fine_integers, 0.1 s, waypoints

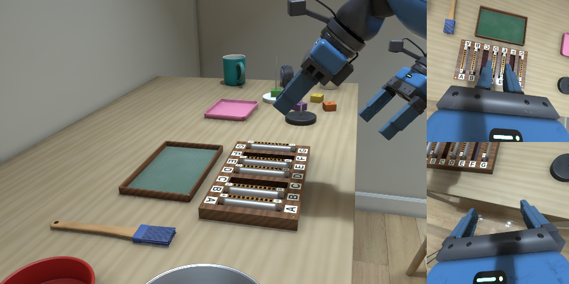R 436 -282 62, 65 22 -73, 32 -95 0, 94. L 608 -101 159, 63 -1 -78, -2 -100 0, 26. Camera 540 559 371, 27 -88 -40, -96 -27 -5
43590,-28216,6214,-27773,-4579,-11015,9400,60800,-10078,15881,29583,-271,10422,2632

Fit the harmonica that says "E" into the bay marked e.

done
